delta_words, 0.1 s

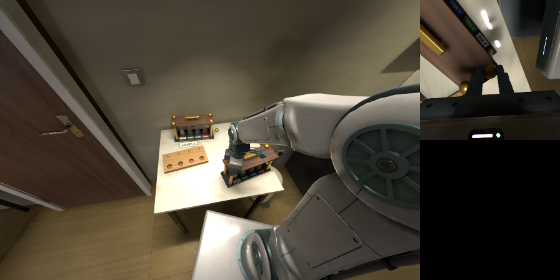R 102 538 315, 0 100 -1, -21 -1 -98, 23. Base. Head 13 48. Camera 693, 0 74 67, 100 0 0

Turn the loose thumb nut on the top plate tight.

R right 1 down 1 cw 24 close 6 B500500500
